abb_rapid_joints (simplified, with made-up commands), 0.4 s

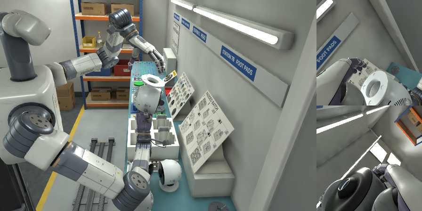R joints 51 21 -86 86 -127 -70 -2, 500 27 476, -8 -6 100, 40 91 8, 96, tips 14 -23 118, 21 114 119, 4 114 121, -12 105 122, -28 107 101. L joints 95 24 -48 103 81 -98 32, 485 20 626, 5 -5 -100, -72 69 -7, 96, tips 15 23 117, 21 -116 117, 4 -117 119, -13 -118 115, -28 -111 97. Torso joints 856. Base. Camera 204 -817 929, 34 82 -47, 93 -36 4
T_ROB_R: MoveAbsJ [51.2,21.3,-86.1,85.6,-127.5,-70.4,-1.7], v10, fine, tool0;
T_ROB_R: g_MoveTo 96.0;
T_ROB_R: Set_thumb [13.5,-22.9,117.9];
T_ROB_R: Set_index [20.8,113.6,119.2];
T_ROB_R: Set_middle [4.3,113.7,121.4];
T_ROB_R: Set_ring [-12.0,105.0,122.3];
T_ROB_R: Set_little [-27.9,106.6,100.8];
T_ROB_L: MoveAbsJ [95.0,23.8,-47.6,103.4,80.8,-98.1,32.2], v10, fine, tool0;
T_ROB_L: g_MoveTo 96.0;
T_ROB_L: Set_thumb [14.9,22.9,117.4];
T_ROB_L: Set_index [20.9,-116.1,117.4];
T_ROB_L: Set_middle [4.0,-117.4,118.9];
T_ROB_L: Set_ring [-12.6,-117.7,115.2];
T_ROB_L: Set_little [-27.7,-111.3,97.2];
Set_torso [855.9];
Set_base [0.0,0.0,0.0];

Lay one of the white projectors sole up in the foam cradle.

T_ROB_R: MoveAbsJ [54.0,21.3,-87.5,81.1,-133.0,-73.2,-1.4], v50, fine, tool0;
T_ROB_R: Set_thumb [12.5,-4.9,122.9];
T_ROB_R: Set_index [18.8,97.5,124.3];
T_ROB_R: Set_middle [4.5,104.4,123.0];
T_ROB_R: Set_ring [-10.6,102.0,122.9];
T_ROB_R: Set_little [-27.9,106.6,100.9];
T_ROB_L: MoveAbsJ [95.0,23.7,-47.7,103.4,80.8,-98.1,32.4], v10, fine, tool0;
T_ROB_L: Set_thumb [14.9,23.5,117.1];
T_ROB_L: Set_index [21.4,-116.3,117.6];
T_ROB_L: Set_middle [4.0,-117.3,119.1];
T_ROB_L: Set_ring [-12.7,-117.9,114.6];
T_ROB_L: Set_little [-28.5,-113.8,94.4];
